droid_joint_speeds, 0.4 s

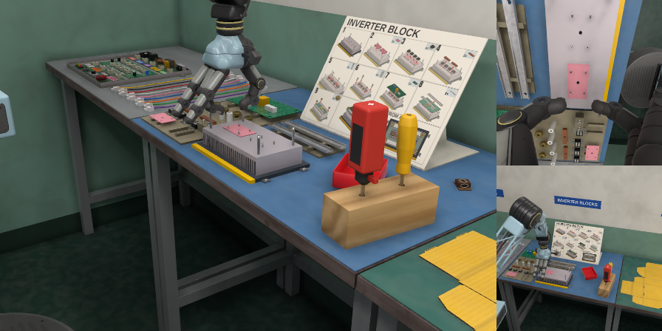R joints 54 38 45 113 -38 44 -161, 631 -196 86, 1 0 -100, -100 9 -1, 40, tips 0 -33 158, 30 125 157, 0 30 160, -30 125 157. Torso joints 460. Base. Camera -87 -1140 457, 58 71 -40, 78 -63 0

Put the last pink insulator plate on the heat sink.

[-0.28, -0.14, 0.04, 0.20, 0.05, -0.08, 0.37, 0.74, 0.000, 0.000, 0.000, 0.000, 0.000, 0.000, 0.000, 0.000, 0.000, 0.000, 0.000, 0.000, 0.000, 0.000, 0.000, 0.000]
